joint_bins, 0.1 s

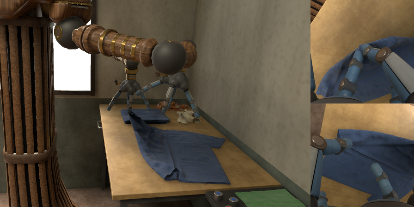R joints 53 85 -92 122 99 -96 5, 500 -196 1118, -26 0 -97, 41 91 -11, 60, tips 0 -39 178, 146 0 157, 0 40 179, -146 0 157. L joints 67 76 -114 143 62 -88 -10, 395 225 987, 0 0 -100, 0 100 0, 0, tips 0 10 182, 121 0 175, 0 -8 183, -121 0 175. Torso joints 454. Base. Camera 141 -1437 1484, 23 94 -26, 97 -22 7

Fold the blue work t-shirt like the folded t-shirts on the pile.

128 128 128 128 128 128 128 78 128 128 128 128 128 128 128 128 128 128 128 128 127 130 133 130 133 126 129 1 128 128 128 128 128 128 128 128 128 128 128 128 128 128 128 128
